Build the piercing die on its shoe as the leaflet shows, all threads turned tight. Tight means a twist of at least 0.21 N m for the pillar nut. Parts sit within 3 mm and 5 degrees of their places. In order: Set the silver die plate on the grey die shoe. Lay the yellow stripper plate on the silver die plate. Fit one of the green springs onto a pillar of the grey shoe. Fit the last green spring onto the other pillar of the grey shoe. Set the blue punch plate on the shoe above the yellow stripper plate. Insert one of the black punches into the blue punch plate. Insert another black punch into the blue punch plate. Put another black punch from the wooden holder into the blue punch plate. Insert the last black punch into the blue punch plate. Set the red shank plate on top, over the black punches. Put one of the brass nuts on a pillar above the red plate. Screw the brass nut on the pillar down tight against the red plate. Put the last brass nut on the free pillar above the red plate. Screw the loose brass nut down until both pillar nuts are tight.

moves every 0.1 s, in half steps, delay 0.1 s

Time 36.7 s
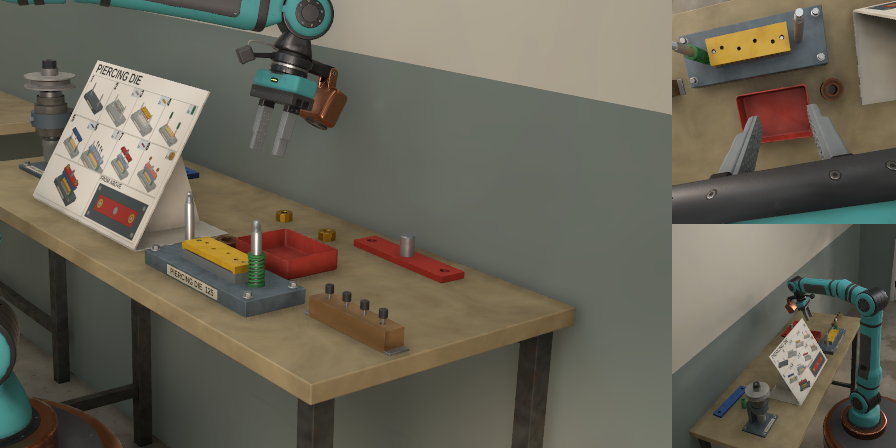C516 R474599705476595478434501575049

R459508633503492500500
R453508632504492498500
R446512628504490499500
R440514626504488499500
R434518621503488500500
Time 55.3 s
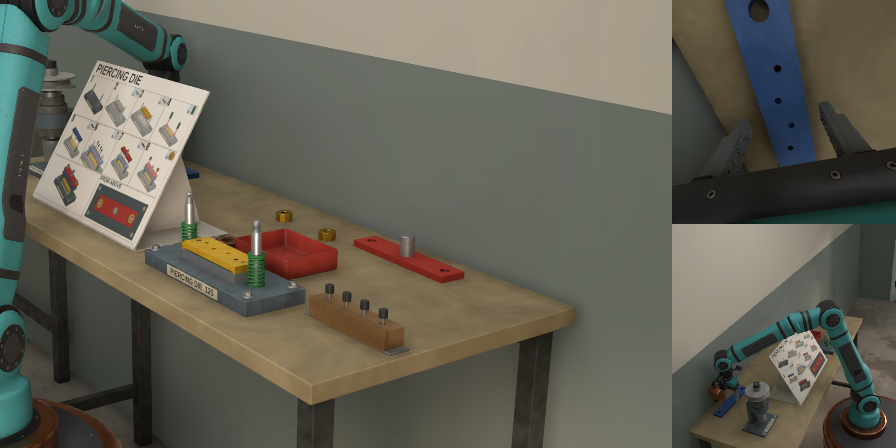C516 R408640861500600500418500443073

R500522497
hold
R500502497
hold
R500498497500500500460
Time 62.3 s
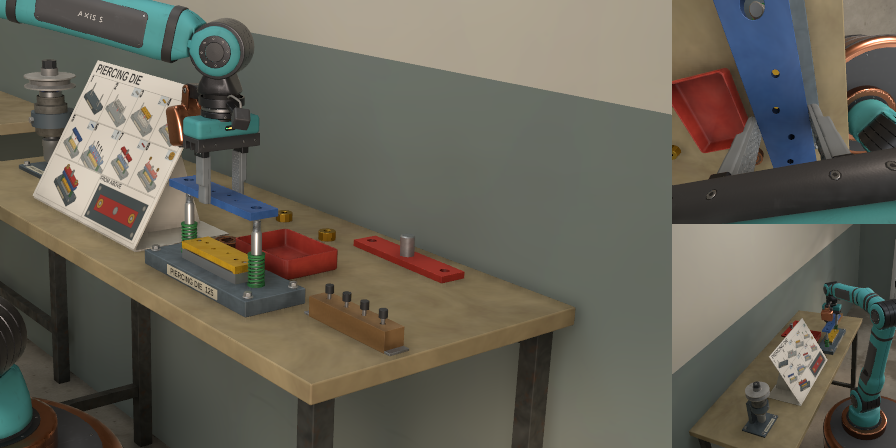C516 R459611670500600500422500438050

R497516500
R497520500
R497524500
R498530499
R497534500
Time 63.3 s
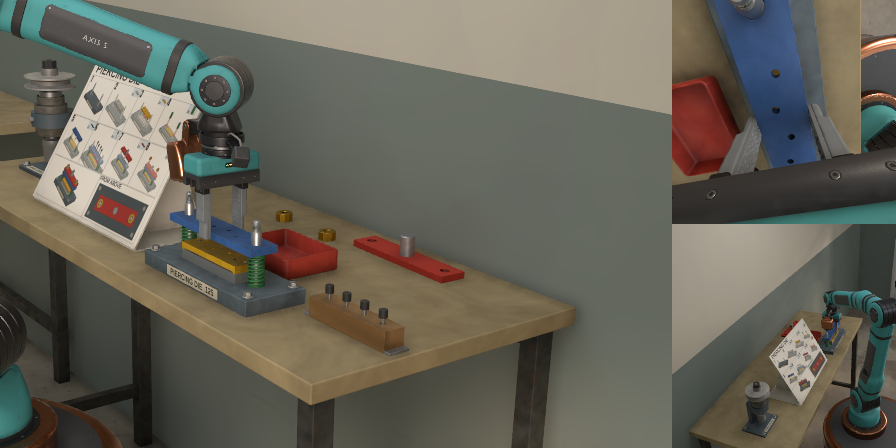C516 R459625670500600500422500438050

hold
R497500500500500500510
hold
hold
R498498499
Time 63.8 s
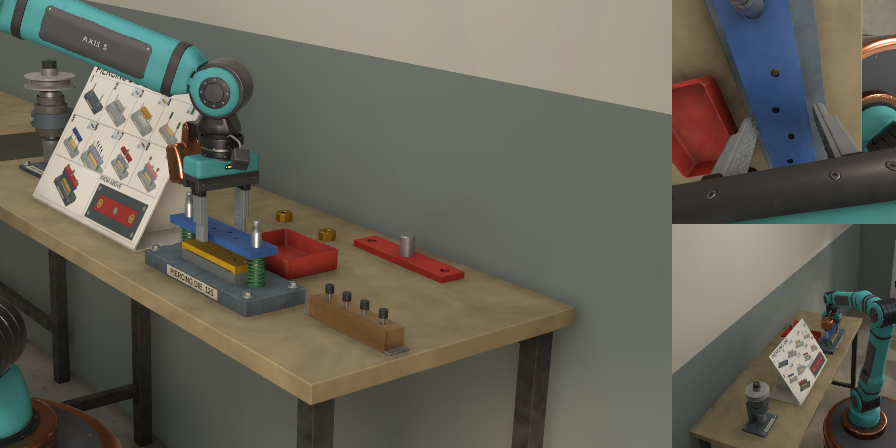C516 R459626670500600500422500438060

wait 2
R498472499
R502444494
R518414481
R537410463500500500475
R562430442
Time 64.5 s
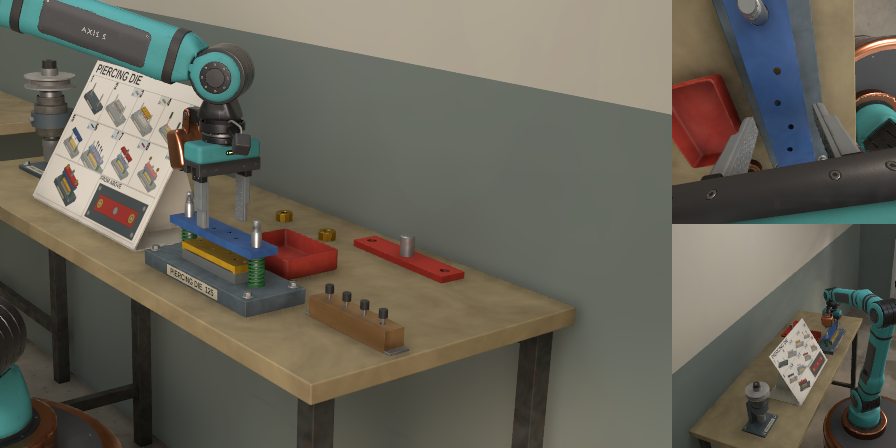C516 R460618669500600500422500438060

R578460424
R589486415
R594500411
R593506413
R591508411
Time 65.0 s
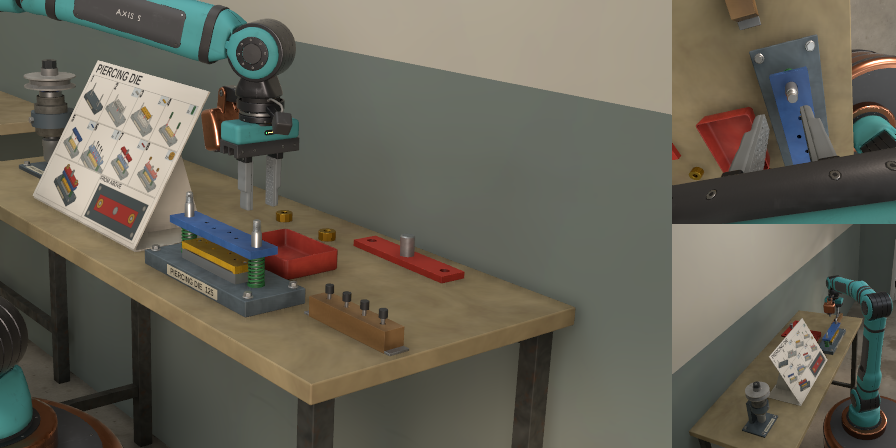C516 R477609654500600500422500438035

R591508411
R591506411
R591506411
R591508414498498499500
R586518418
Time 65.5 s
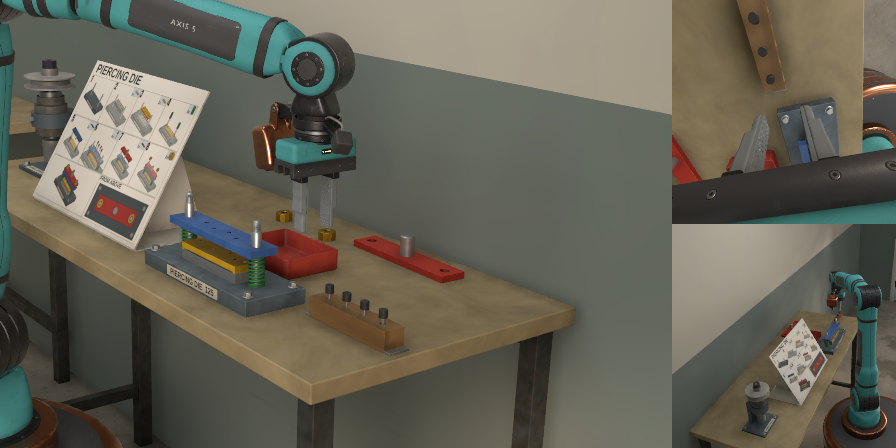C516 R498611634499600500422500438035

R577530426
R557544443
R536554465
R517550483
R505536494
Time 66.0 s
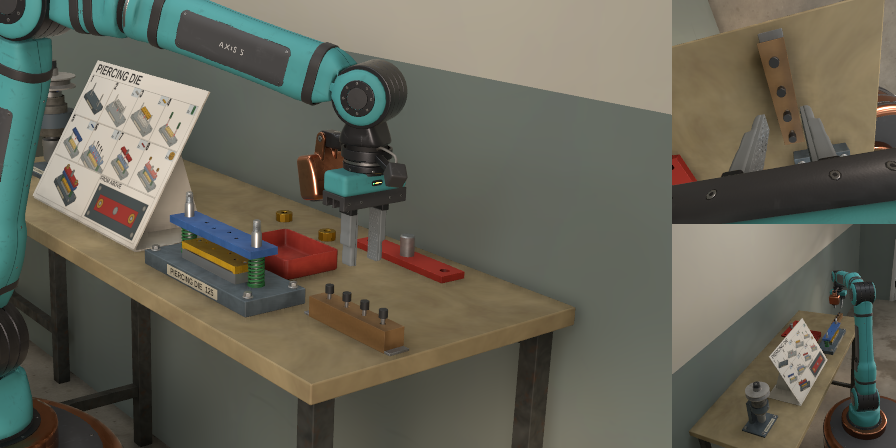C516 R514619619499600500422500437035

R498518499
R497506500
hold
hold
R497514500
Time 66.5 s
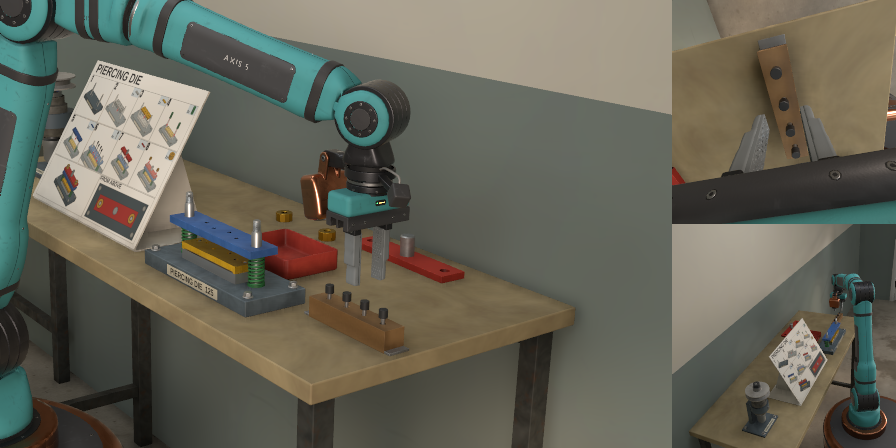C516 R515624619500600500422500437035

R497530500
R497544500
R498542499
R496534499
R497522500
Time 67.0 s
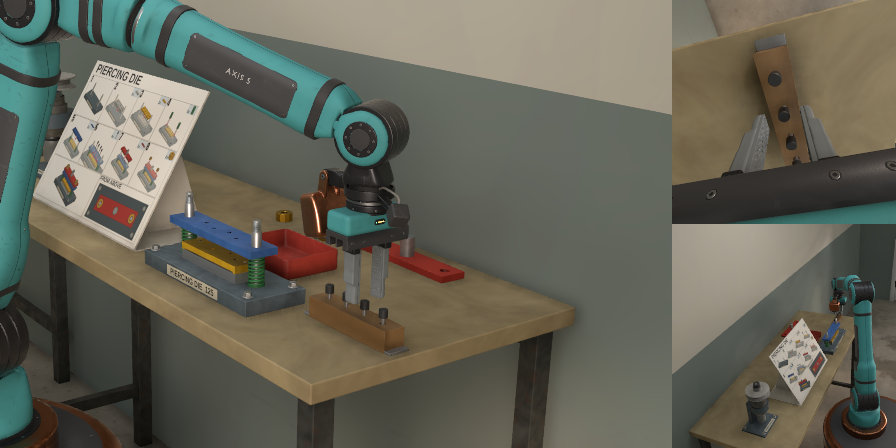C516 R515632619500600500422500437035

R497512500
hold
hold
R497496500501500498465
hold
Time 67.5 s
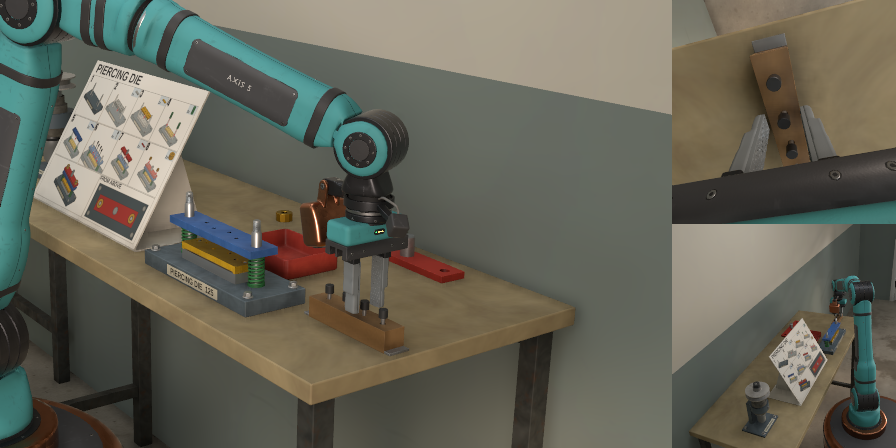C516 R515634619500600500422500437035

hold
hold
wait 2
R498468499
R498436499
R497396500
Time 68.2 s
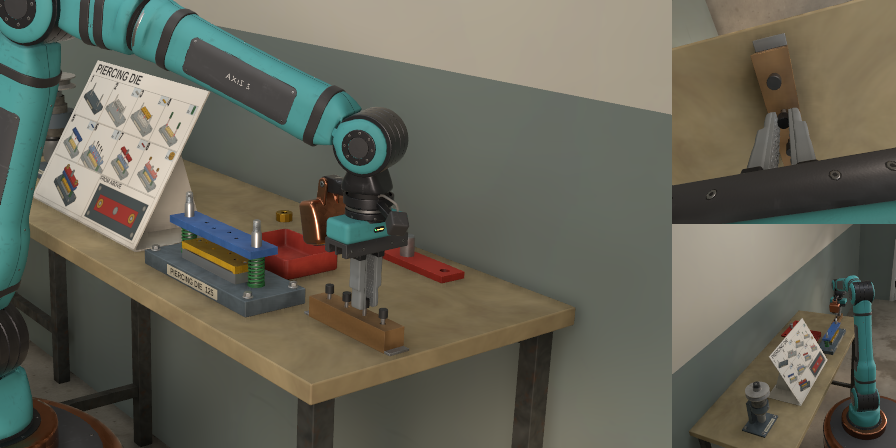C516 R515632619500600500422500437012

R493376502
R483368512
R467374525
R444396547
R422422565
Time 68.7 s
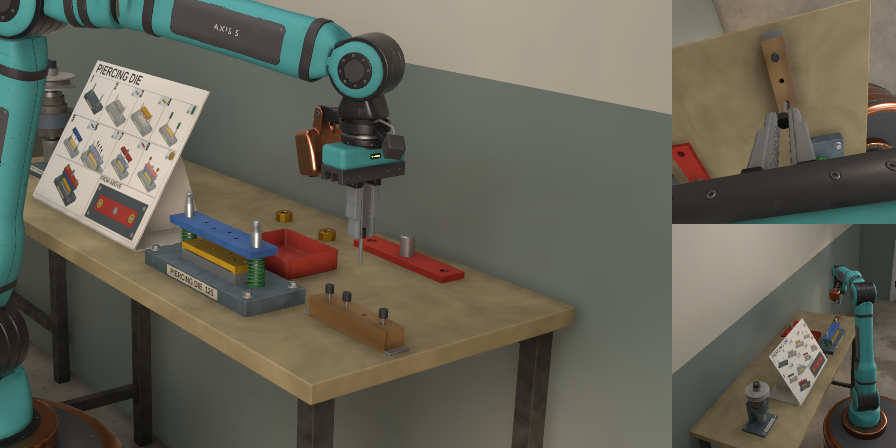C516 R512606621501600500422501437012

R406454578
R398474585
R395484588
R394488589502502501500
R395488588
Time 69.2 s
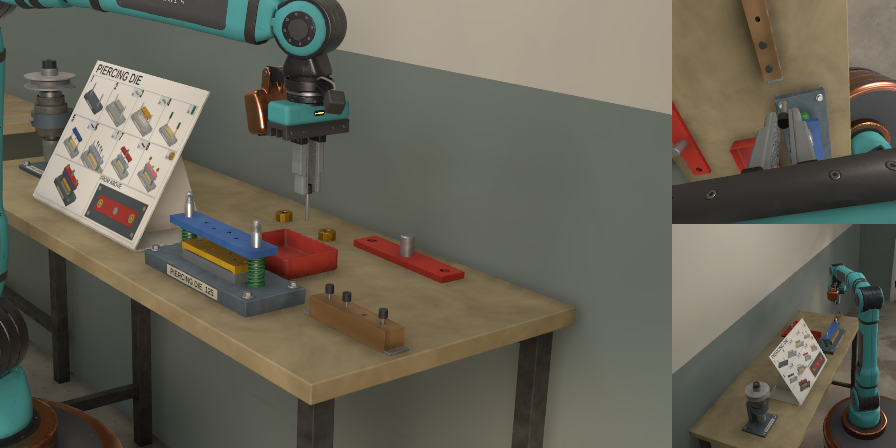C516 R491597639501600500422500437012

R395492585
R400508581500500500500
R409528576
R432552556
R457562535
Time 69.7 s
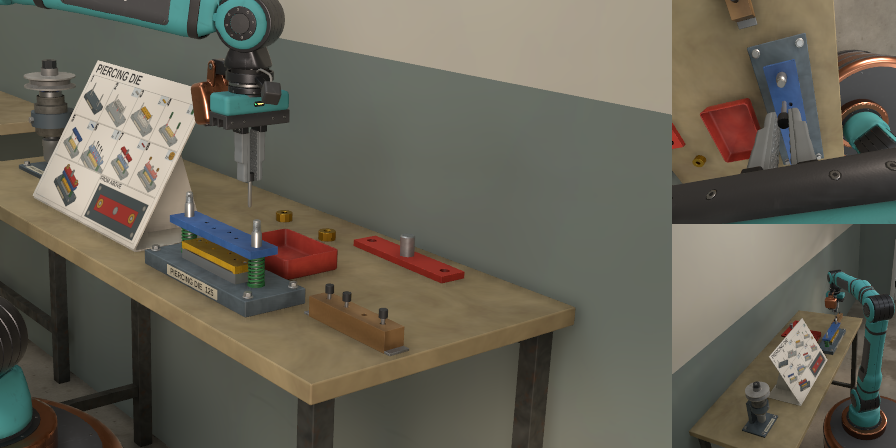C516 R470600657501600499422500438012

R478558515
R491542505
R496522502
hold
hold
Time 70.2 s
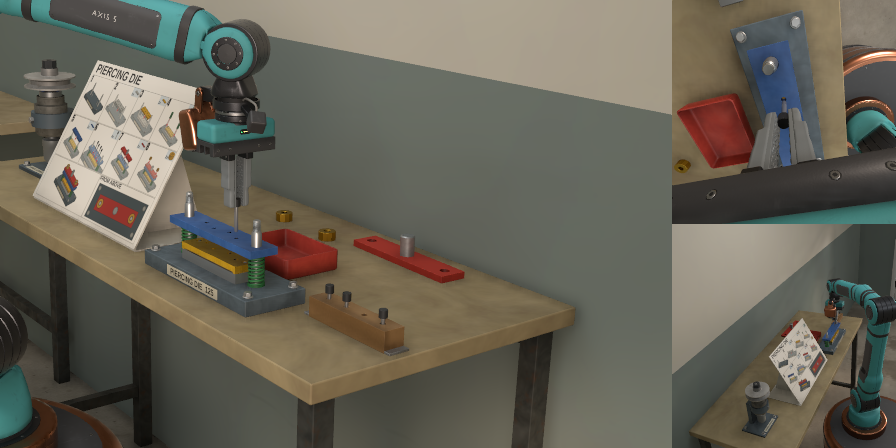C516 R466610660500600500422500438012

hold
R498506499
R498516499503500500500
R497526500
R497530500
R497536500
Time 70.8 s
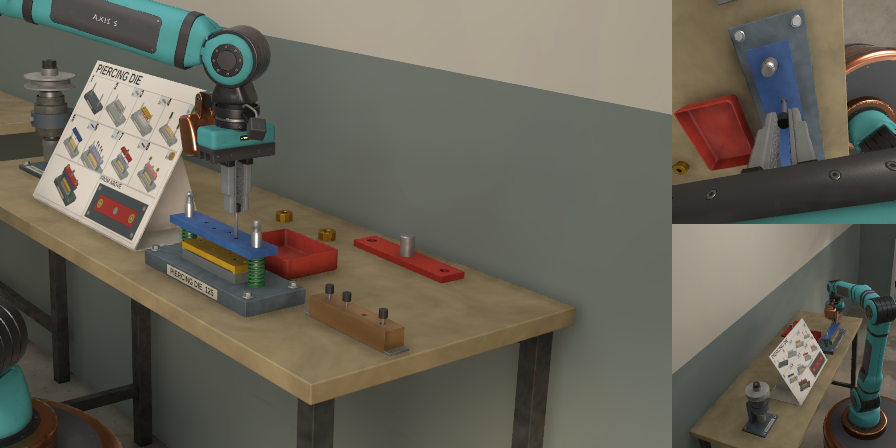C516 R466613660500600501422501438012

R497542500
R497540500
R498534499
R498520499
hold
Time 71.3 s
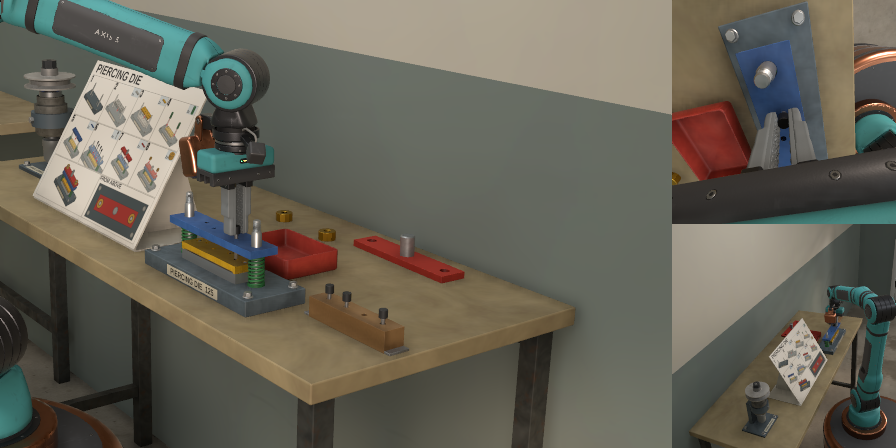C516 R466622660500600501422501438012

hold
R497498500500500500511
hold
hold
hold
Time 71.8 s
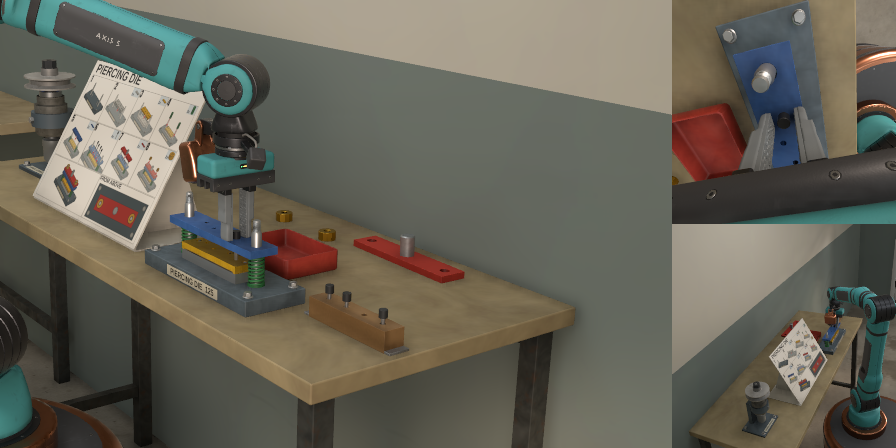C516 R466623660500600501422501438023

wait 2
R498470499
R504442495
R523416477
R545418456500500500512
R569450435
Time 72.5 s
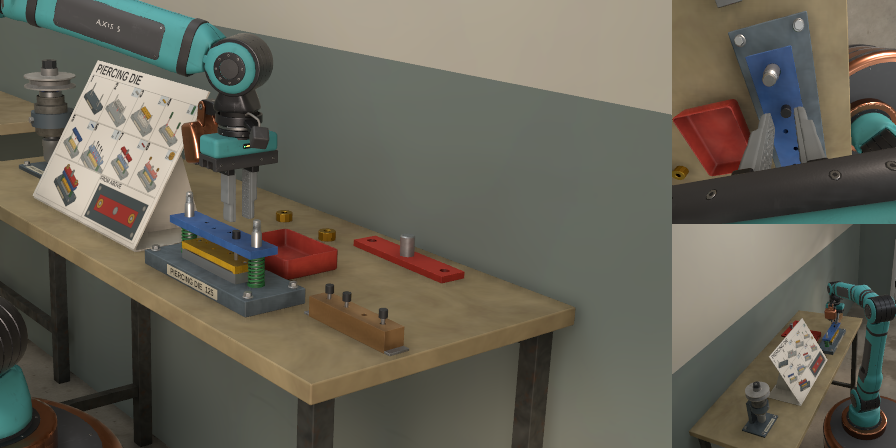C516 R468613658500600501422501438023

R586488421
R594518414
R595528412
R593532413
R591532414
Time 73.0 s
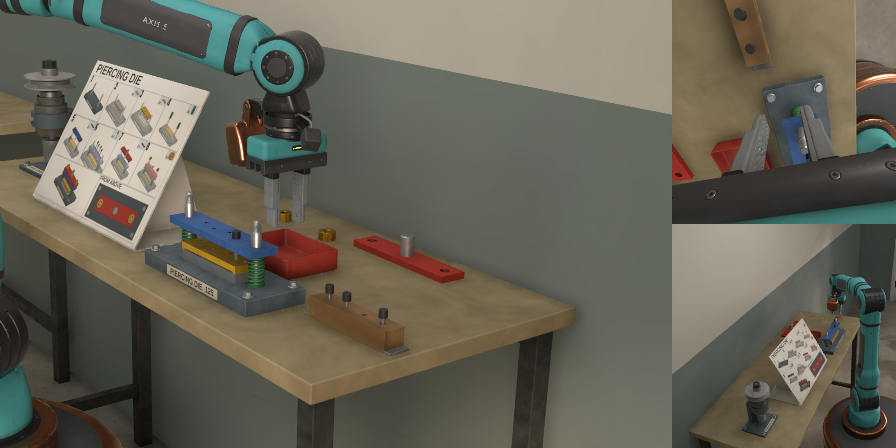C516 R488612641500600502422501438035

R593532413
R593532415497498500500
R592532417
R587530421
R575526429
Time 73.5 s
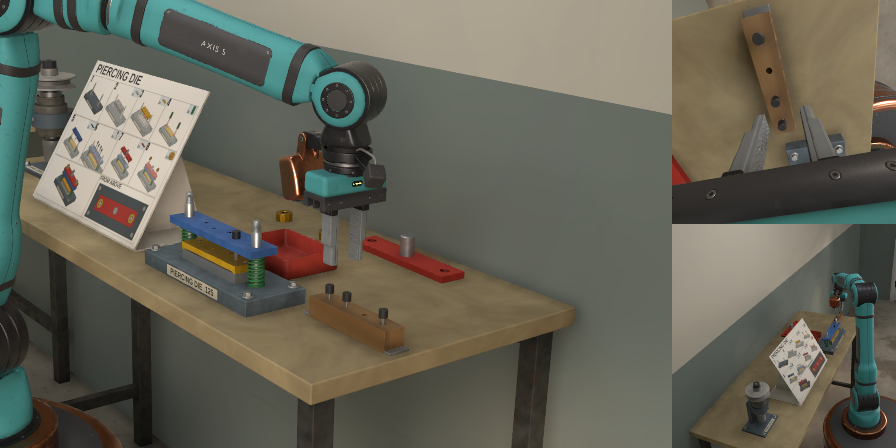C516 R509620622499600501422500437035

R562520440
R545514457
R531508471
R514502486
hold
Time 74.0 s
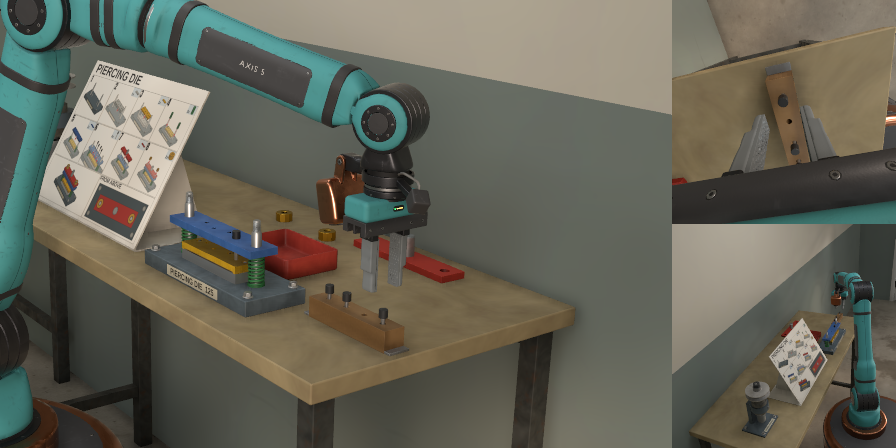C516 R521624611499600501422500437035

R498498499
hold
hold
R497514500498500499500
R497530500
R497542500
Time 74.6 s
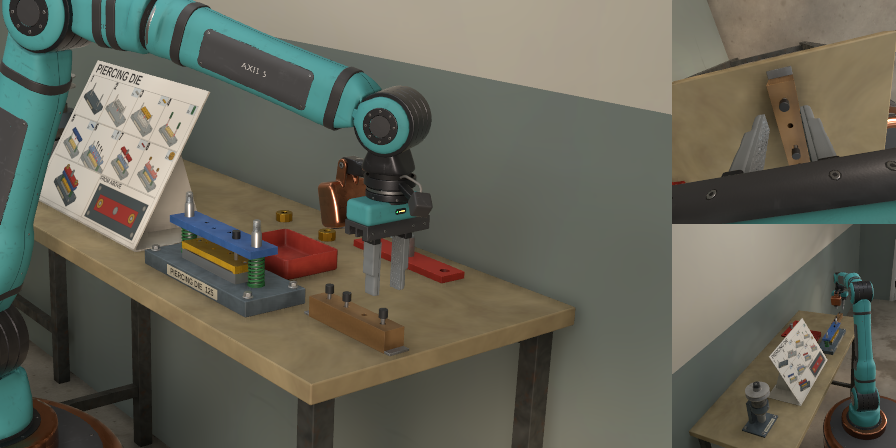C516 R521626611500600500422500437035

R497542500
R497532500
R497524500
hold
hold
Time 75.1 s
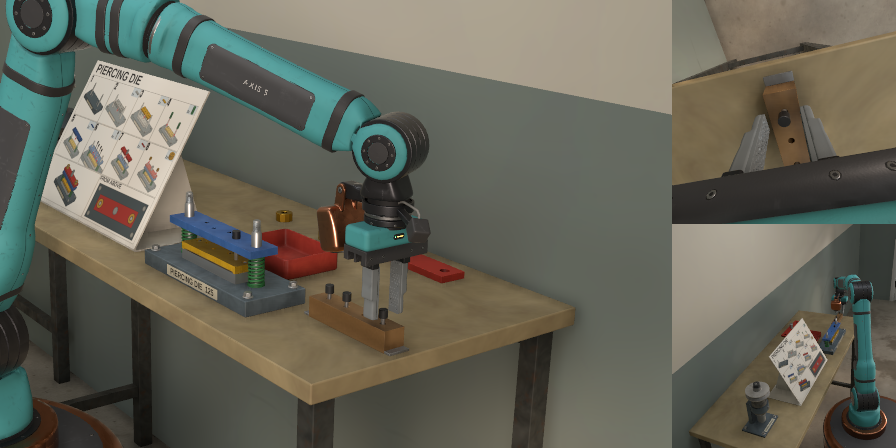C516 R521634611500600500422500437035

hold
R497498500501500498465
hold
hold
hold
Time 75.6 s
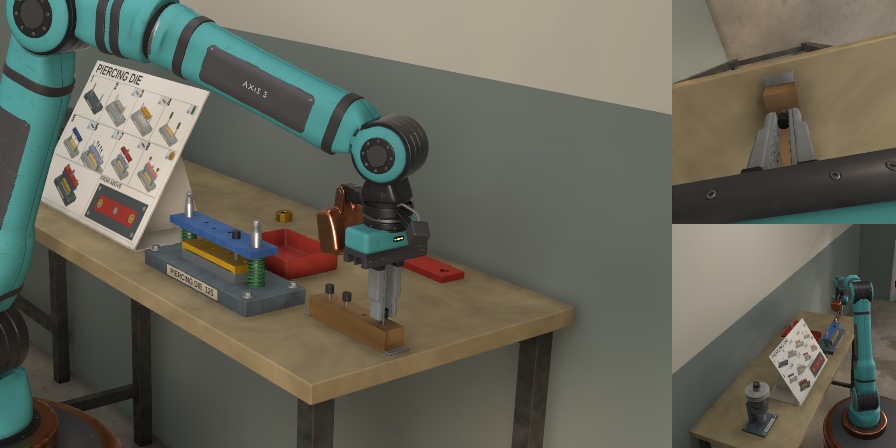C516 R521634611501600500422501437012

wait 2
R497468500
R497434500
R497396500
R494376501
R486370511
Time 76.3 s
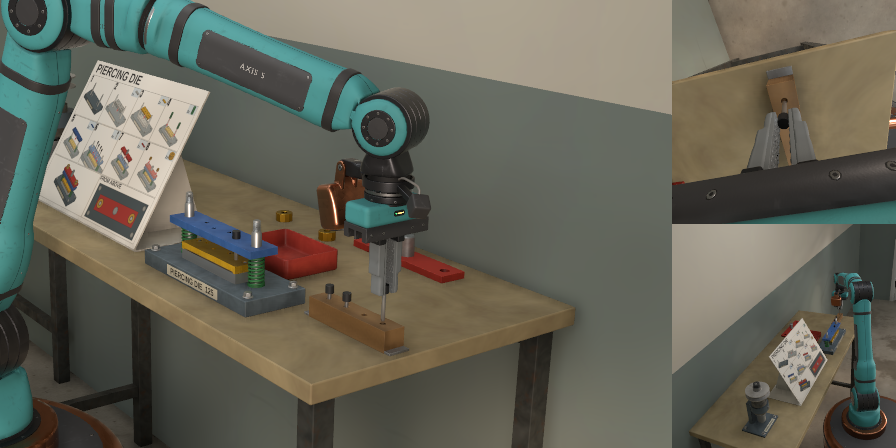C516 R521623611501600500422501437012

R469376526
R446400551
R423428569
R409460584
R401482590500502500500
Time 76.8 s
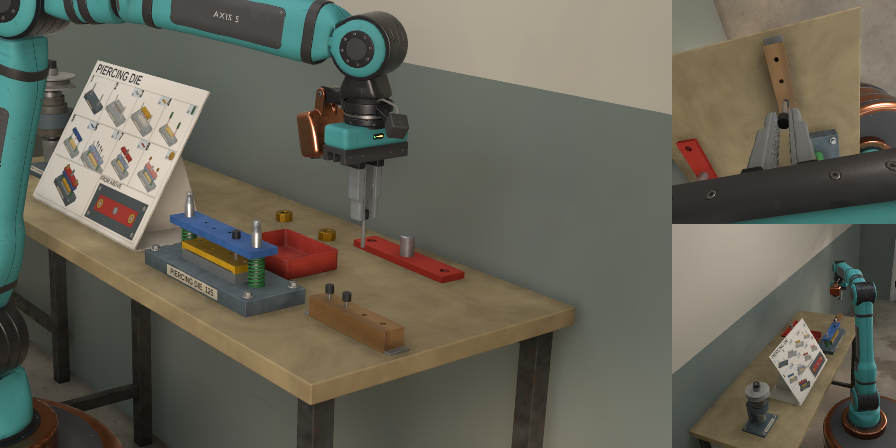C516 R511601620501600500422501437012

R402494593
R401496595
R401496592
R400496594
R398496593
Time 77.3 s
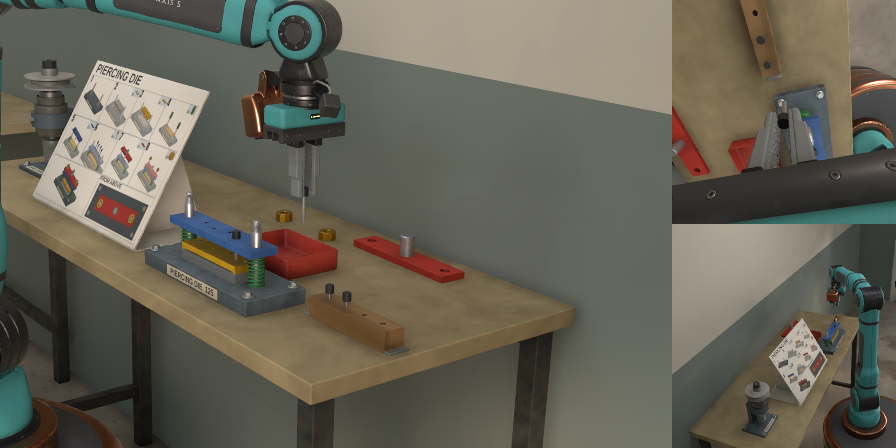C516 R490599641501600499422500438012

R400496594
R401496592
R401498592
R403504589
R410514584502500501500
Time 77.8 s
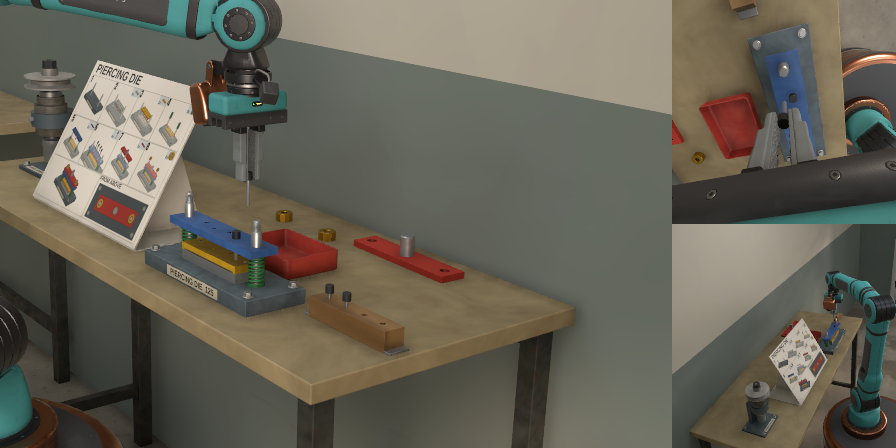C516 R468599661501600499422500438012

R431534565
R452552544
R475552521
R488542508
hold
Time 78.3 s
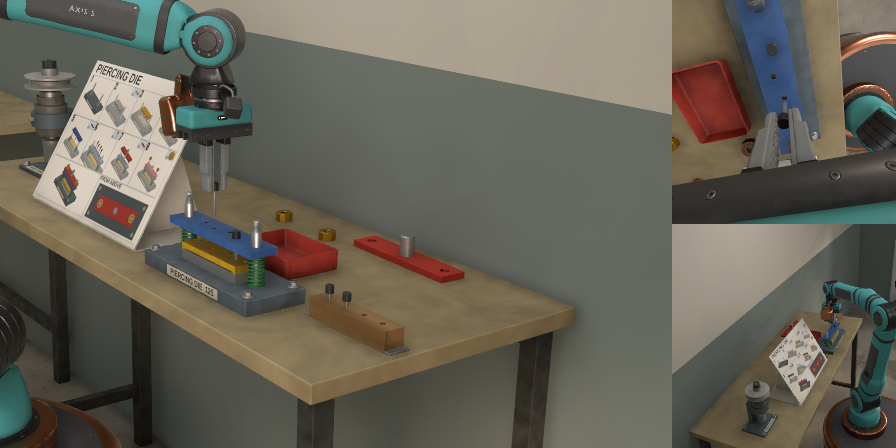C516 R456608673500600500422500438012

R498508499
hold
hold
hold
R497506500501500498500
R497516500
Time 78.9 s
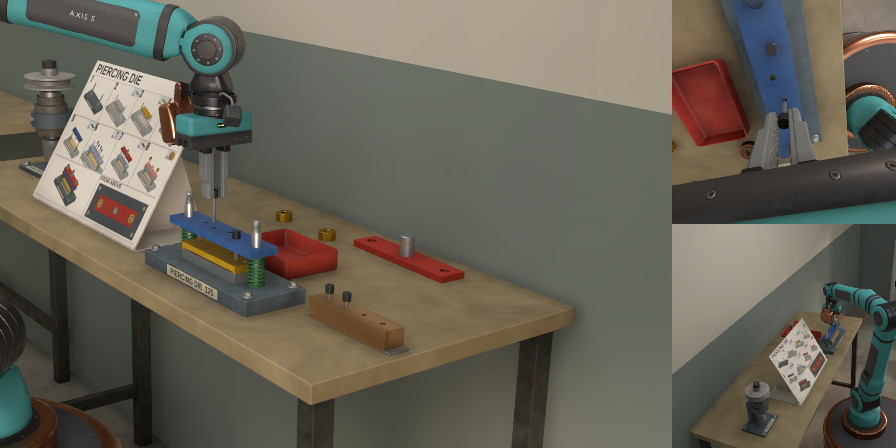C516 R456610673500600500422500438012

R497526500
R498530499501500498500
R498538499
R498542499
R498540499
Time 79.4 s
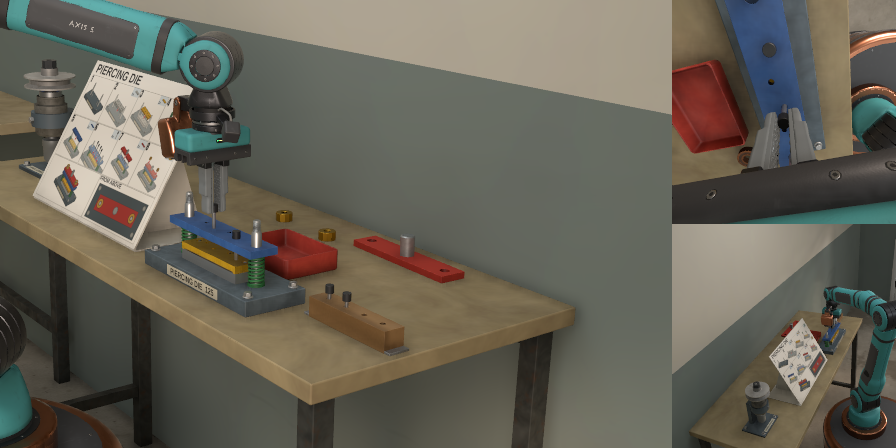C516 R456617673501600501422502438012

R498534499
R497520500
hold
hold
hold
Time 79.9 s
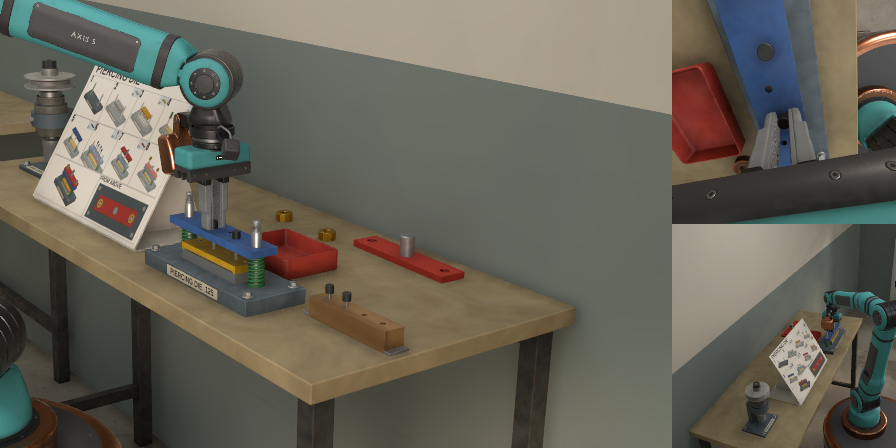C516 R456623673501600501422502438012

R498500499500500500511
hold
hold
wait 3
R500470497
R506442492500500500513
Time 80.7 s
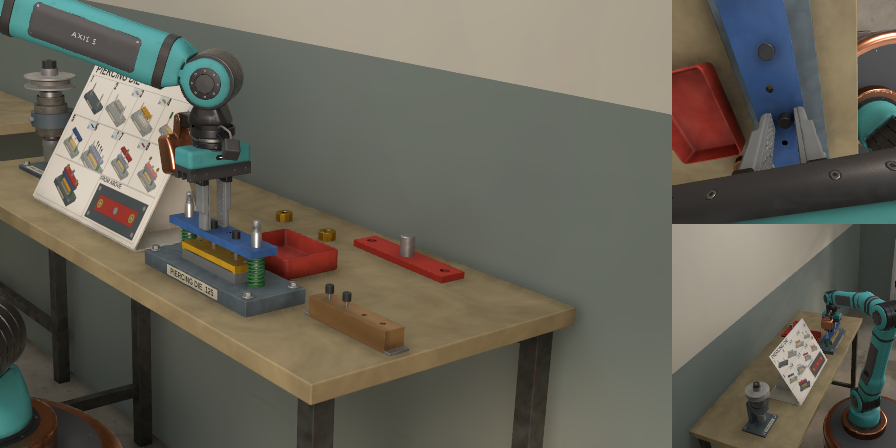C516 R456623673501600501422501438023

R528418471
R553422450
R580448428
R593474415
R599494410499500502500
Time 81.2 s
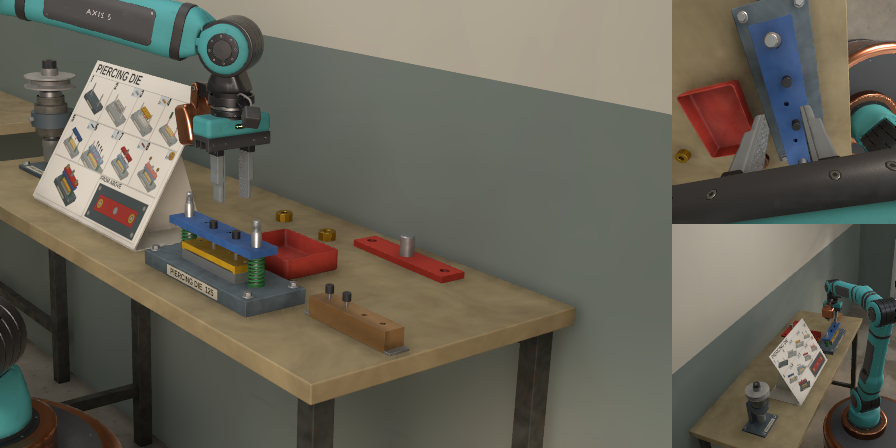C516 R466609664501600501422502438035

R601500409
R601500409
R599500408
R601500409
R599504410
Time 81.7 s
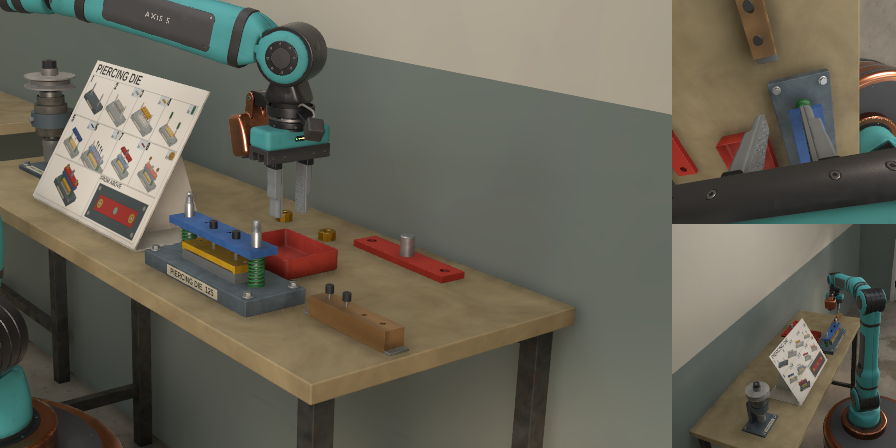C516 R489609644500600501422501438035

R593520416
R583540425
R559558445
R535566466497498500500
R514556486
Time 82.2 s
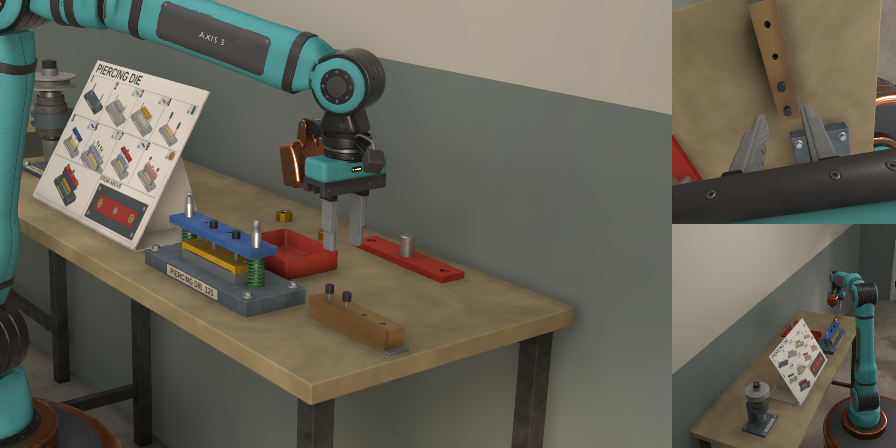C516 R507617628500600501422501438035

R502542494498500499500
R498522499
hold
hold
hold
